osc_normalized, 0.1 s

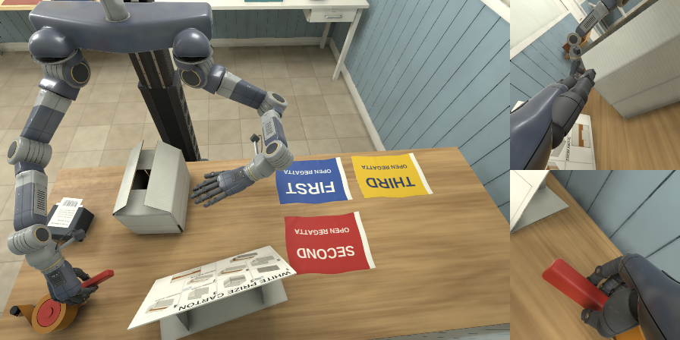R 692 -145 864, -2 8 -100, 91 42 2, 16, tips 15 28 124, 30 58 125, 4 59 125, -13 59 121, -26 59 109. L 452 292 1018, 6 -28 -96, -24 93 -29, 30, tips 56 -104 74, 27 -143 97, 4 -153 102, -18 -145 97, -40 -124 84. Base. Camera 833 351 1745, -54 6 -84, 6 100 3

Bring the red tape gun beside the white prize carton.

[-0.010, -0.004, 0.030, 0.034, 0.014, -0.018, 0.98, 0.000, 0.000, 0.000, 0.000, 0.000, 0.000, 0.000, 0.000, 0.000, 0.000, 0.000, 0.000, 0.000, 0.000, 0.000, 0.000, 0.000, 0.000, 0.000, 0.000, 0.000, 0.38, 0.000, 0.000, 0.000, 0.000, 0.000, 0.000, 0.000, 0.000, 0.000, 0.000, 0.000, 0.000, 0.000, 0.000, 0.000, 0.000, 0.000, 0.000]
